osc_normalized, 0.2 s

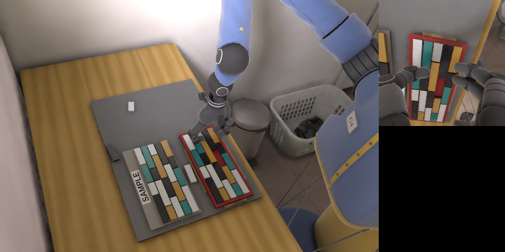R 559 -138 53, -1 -1 -100, -88 -47 2, 47, tips 0 -36 159, 15 34 161, -15 34 160. Base. Camera 742 637 1033, -9 -64 -76, -100 3 9

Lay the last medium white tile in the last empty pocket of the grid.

[0.038, 0.083, 0.005, -0.014, 0.025, 0.215, 0.38, 0.000, 0.000, 0.000, 0.000, 0.000, 0.000, 0.000, 0.000, 0.000, 0.000, 0.000, 0.000]
